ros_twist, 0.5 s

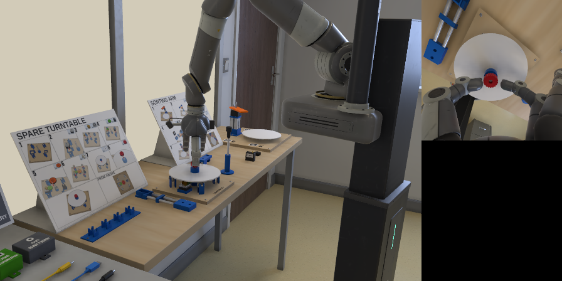R 481 164 898, 0 0 -100, 70 -72 0, 34, tips 0 -29 158, 30 125 157, 0 28 160, -30 125 157. Base. Camera -430 1189 1356, 61 -75 -27, -77 -64 3

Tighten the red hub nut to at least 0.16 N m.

twist: {linear: {x: 0.003, y: 0.004, z: 0.000}, angular: {x: 0.00, y: 0.02, z: 2.15}}
gripper: {position: 0.034}
thumb: {thumb_x: 0.000, thumb_y: 0.000, thumb_z: 0.000}
index: {index_x: 0.000, index_y: 0.000, index_z: 0.000}
middle: {middle_x: 0.000, middle_y: 0.000, middle_z: 0.000}
ring: {ring_x: 0.000, ring_y: 0.000, ring_z: 0.000}
cmd_vel: {linear: {x: 0.000, y: 0.000}, angular: {z: 0.000}}
